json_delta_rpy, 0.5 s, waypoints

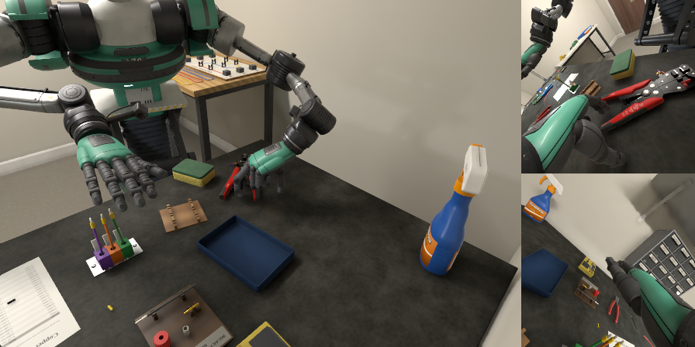R 601 -88 128, 48 2 -88, 85 26 47, 30, tips 60 102 74, 26 142 98, 4 151 104, -17 138 104, -41 120 88. L 513 197 18, -1 -8 -100, 27 96 -8, 84, tips 15 3 125, 24 -96 125, 6 -96 125, -10 -40 66, -21 -39 60. Base. Camera 1059 -67 457, -76 36 -54, 43 90 0

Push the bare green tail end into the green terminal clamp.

{"right": {"position": {"x": 0.2, "y": -21.8, "z": -47.2}, "thumb": {"thumb_x": -3.6, "thumb_y": 2.0, "thumb_z": 0.8}, "index": {"index_x": 0.3, "index_y": 1.1, "index_z": -1.1}, "middle": {"middle_x": 0.4, "middle_y": 1.8, "middle_z": -2.1}, "ring": {"ring_x": -0.2, "ring_y": 6.7, "ring_z": -7.2}, "little": {"little_x": 1.6, "little_y": 2.9, "little_z": -3.4}}, "left": {"position": {"x": 0.2, "y": 0.1, "z": -0.9}, "rotation": {"roll": -0.2, "pitch": 0.0, "yaw": 0.0}, "thumb": {"thumb_x": 0.0, "thumb_y": 0.0, "thumb_z": -0.8}, "index": {"index_x": 0.0, "index_y": 0.2, "index_z": 0.0}, "middle": {"middle_x": -0.1, "middle_y": 0.1, "middle_z": 0.0}, "ring": {"ring_x": -0.1, "ring_y": -0.3, "ring_z": 0.0}, "little": {"little_x": 0.7, "little_y": -0.1, "little_z": -0.4}}, "base": {"forward": 0.1, "left": -0.1, "turn_left": 0.0}}
